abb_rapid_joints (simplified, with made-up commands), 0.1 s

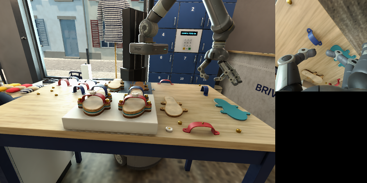R joints -10 36 -14 112 5 37 -17, 567 -16 99, 3 -1 -100, 99 -10 3, 27, tips 0 -27 158, 30 124 157, 0 24 160, -30 122 159. Torso joints 853. Base. Camera 757 -825 284, -65 67 -36, 71 70 3
MoveAbsJ [-10.1,35.7,-14.0,112.2,4.8,37.3,-16.9], v10, fine, tool0;
g_MoveTo 27.5;
Set_thumb [0.0,-26.6,158.0];
Set_index [30.3,124.3,156.6];
Set_middle [0.0,24.2,160.3];
Set_ring [-30.3,122.4,159.1];
Set_torso [852.9];
Set_base [0.0,0.0,0.0];

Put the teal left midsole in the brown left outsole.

MoveAbsJ [-8.9,40.7,-16.3,104.2,6.4,41.0,-11.9], v400, fine, tool0;
g_MoveTo 27.9;
Set_thumb [0.0,-26.7,157.9];
Set_index [30.3,124.1,157.0];
Set_middle [0.0,24.1,160.2];
Set_ring [-30.3,125.7,155.9];
